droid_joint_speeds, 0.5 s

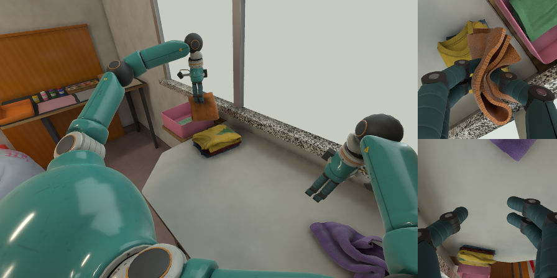R joints 115 83 -63 89 -68 87 29, 581 -263 134, 7 33 -94, -99 -9 -10, 49, tips 0 -33 145, 12 32 146, -12 33 146. L joints 151 71 -102 66 -66 100 70, 611 310 221, 0 -1 -100, 70 71 0, 5, tips 0 11 144, 12 -10 146, -12 -13 145. Torso joints 274. Base. Camera 105 -405 598, 50 66 -56, 77 -64 -8

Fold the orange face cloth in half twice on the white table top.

[0.00, 0.00, 0.00, 0.00, 0.00, 0.00, 0.00, 0.61, 0.000, 0.000, 0.000, 0.000, 0.000, 0.000, 0.000, 0.000, 0.000, -0.04, 0.06, -0.05, -0.25, -0.07, 0.04, 0.23, 1.00, 0.000, 0.000, 0.000, 0.000, 0.000, 0.000, 0.000, 0.000, 0.000, 0.000, 0.000, 0.000, 0.000]
